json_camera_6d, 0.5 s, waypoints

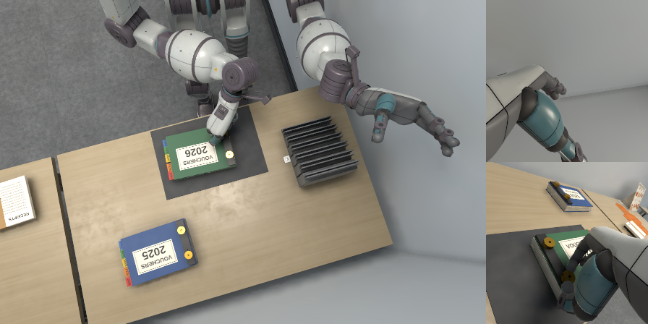R -67 -100 1185, -2 22 97, -62 76 -19, 10, tips 24 37 133, 27 77 135, 9 56 79. L 335 -44 688, -6 71 -70, -99 -10 -1, 119, tips 21 14 152, 30 -130 154, 6 -130 154. Base. Camera 1189, 1 -19 -98
{"right": {"position": [-0.067, -0.100, 1.185], "rotation": [0.782, 0.612, -0.120, -0.623, 0.759, -0.189], "gripper": 0.010, "thumb": [0.024, 0.037, 0.133], "index": [0.027, 0.077, 0.135], "middle": [0.009, 0.056, 0.079]}, "left": {"position": [0.335, -0.044, 0.688], "rotation": [0.077, -0.701, -0.709, -0.995, -0.099, -0.010], "gripper": 0.119, "thumb": [0.021, 0.014, 0.152], "index": [0.030, -0.130, 0.154], "middle": [0.006, -0.130, 0.154]}, "base": [0.000, 0.000, 0.000]}

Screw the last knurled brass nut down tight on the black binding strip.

{"right": {"position": [-0.067, -0.100, 1.185], "rotation": [0.782, 0.612, -0.120, -0.623, 0.759, -0.188], "gripper": 0.016, "thumb": [0.024, 0.033, 0.133], "index": [0.026, 0.084, 0.134], "middle": [0.009, 0.054, 0.090]}, "left": {"position": [0.335, -0.045, 0.688], "rotation": [0.077, -0.701, -0.709, -0.995, -0.099, -0.009], "gripper": 0.119, "thumb": [0.021, 0.013, 0.152], "index": [0.030, -0.130, 0.154], "middle": [0.006, -0.130, 0.154]}, "base": [0.000, 0.000, 0.000]}
